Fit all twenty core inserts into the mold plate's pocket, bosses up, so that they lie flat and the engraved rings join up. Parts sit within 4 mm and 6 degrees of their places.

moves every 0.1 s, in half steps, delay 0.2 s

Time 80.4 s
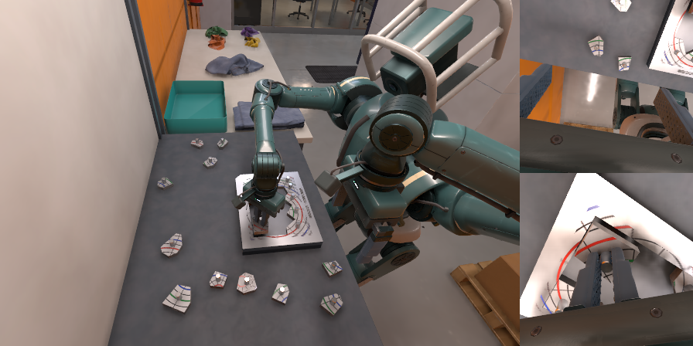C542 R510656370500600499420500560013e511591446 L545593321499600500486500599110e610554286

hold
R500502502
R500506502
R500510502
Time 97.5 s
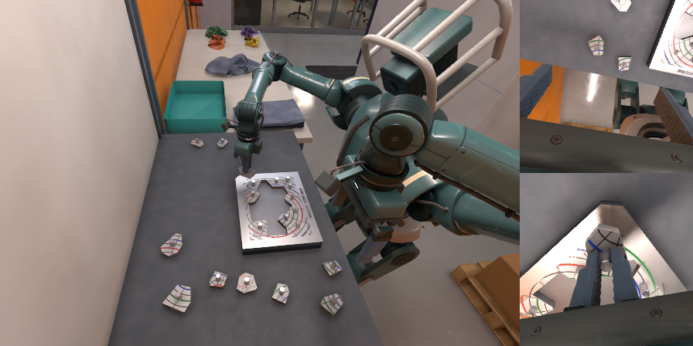C542 R499648418501600500525500597013e516585492 L545592321499600500486500599110e610554286

R568498443500410500500e484500447
R568500443500410500500e484502441
R566500442500412500500e486502439
R562498448500420500500e490500441
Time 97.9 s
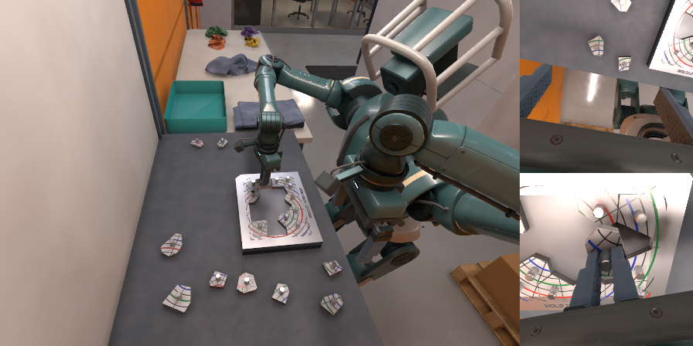C542 R514648405501600501457500590013e513584481 L545592321499600500486500599110e610554286

R551498457498432500500e493504451
R538504469498448500500e497504462
R523514480500468500500
R513522489500484500500
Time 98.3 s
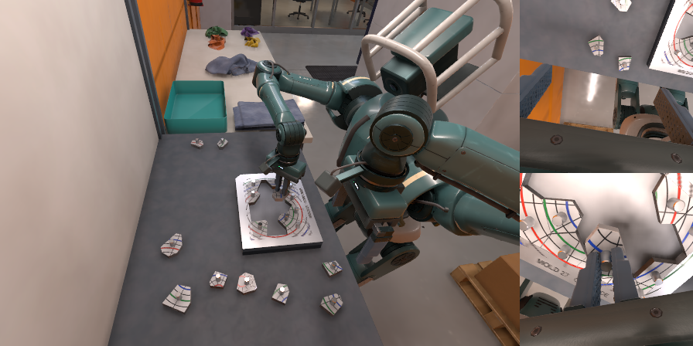C542 R527648394500600501415500553013e510585468 L545593321499600500486500599110e610554286

R504530496
R500532502
R500526502
R500514500
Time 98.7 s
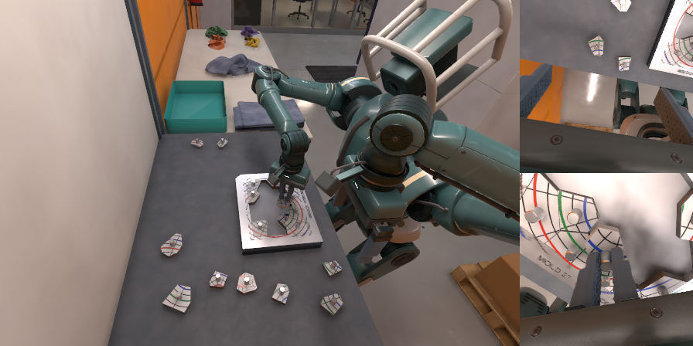C542 R529654392500600501410500543013e510588464 L545592321499600500486500599110e610554286

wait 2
R500498500
hold
R500500500
R500506500
R500510500
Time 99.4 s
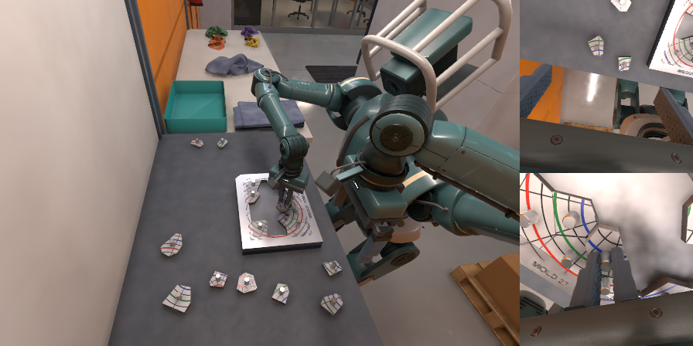C542 R529657392500600500410500543013e509590464 L545593321499600500486500599110e610554286

R500510500
R502512500
R504514500
R504514500
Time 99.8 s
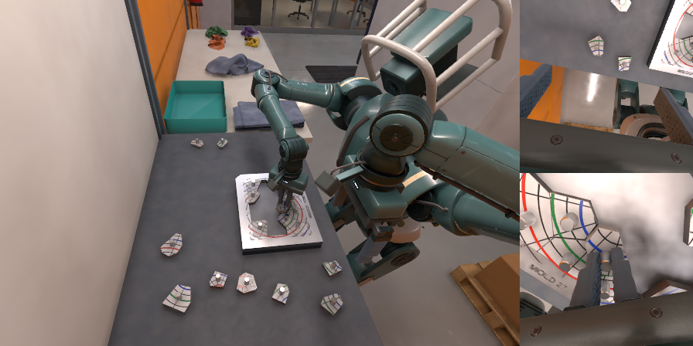C542 R529659392500600500410500543013e509591464 L545593321499600500486500599110e610554286

R502512500
R502508500
hold
hold
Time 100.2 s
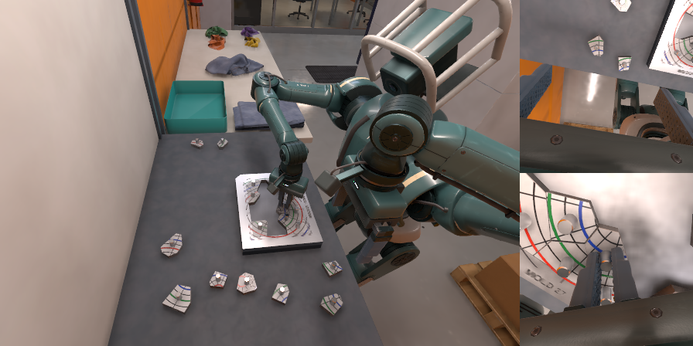C542 R530662392500600500410500543013e509593463 L545593321499600500486500599110e610554286

R500504500500500500513
hold
R500502500
hold
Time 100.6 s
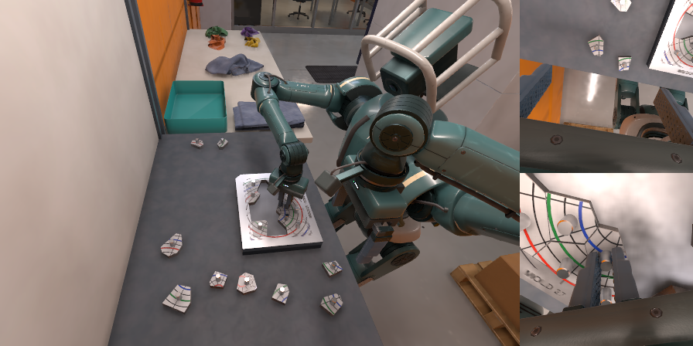C542 R530662392500600501410500543018e509593463 L545593321499600500486500599110e610554286

hold
hold
R500486500
R500472502
R496456504500502500500
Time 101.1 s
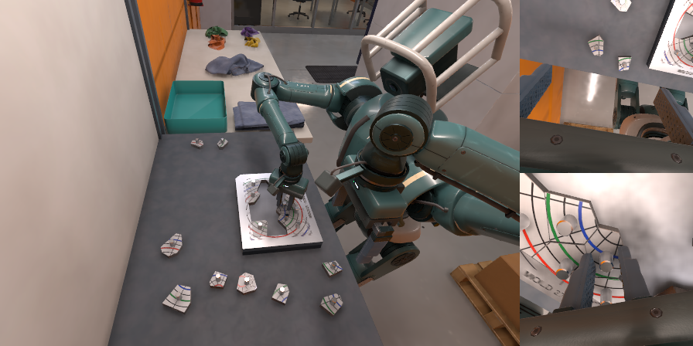C542 R530663392500600501410500543026e509593463 L545593321499600500486500599110e610554286

R489450509500504500500
R476456524500512500500
R461468541500522500500
R442484560500532498500
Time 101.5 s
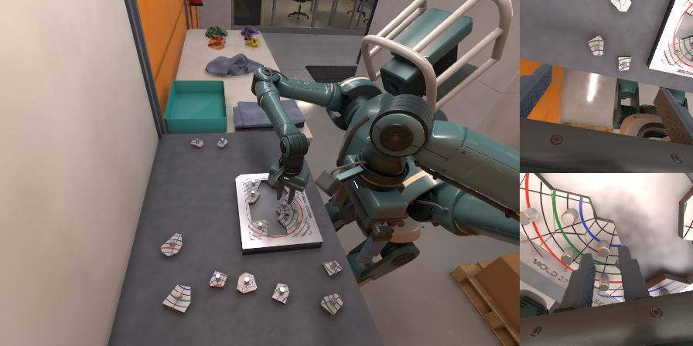C542 R529654394500600501410500545026e510589465 L545593321499600500486500599110e610554286

R427496573500538498500e516498583
R418500581500542500500e522498586
R416500582500542502500
R416502584502544500500
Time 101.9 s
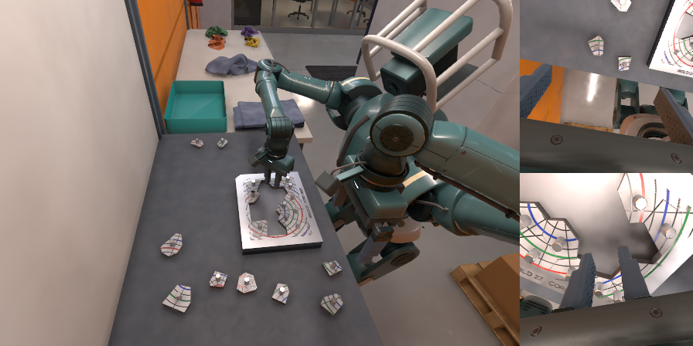C542 R516650406501600500423501564026e512587481 L545592321499600500486500599110e610554286

R416500586502544500500
R416500586500544500500
R416500584500544502500
R416500582500542502500
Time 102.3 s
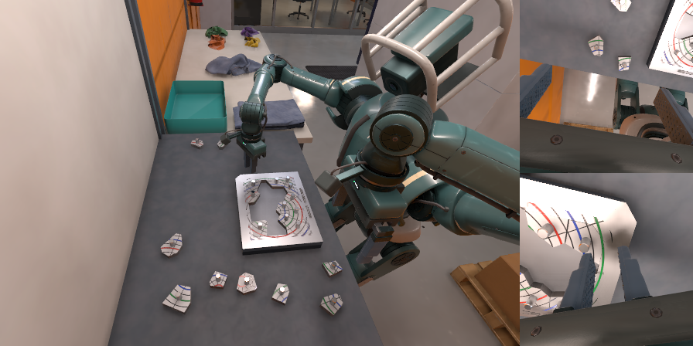C542 R498650425501600500448500586026e518588497 L545593321499600500486500599110e610554285

R416500584500542500500e516502525
R418500585502544500500e511496515
R416498584502544502500
R416500584500544502500
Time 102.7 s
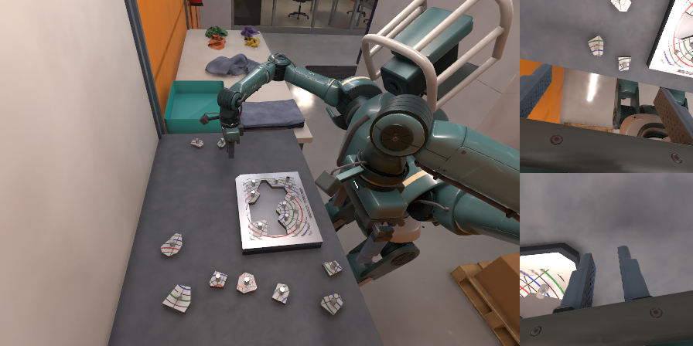C542 R479650444501600499479501598026e523590505 L545593321499600500486500599110e610554286

R416500584500544500500
R416500582502542500500
R418502581502542502500
R427512571500538502500
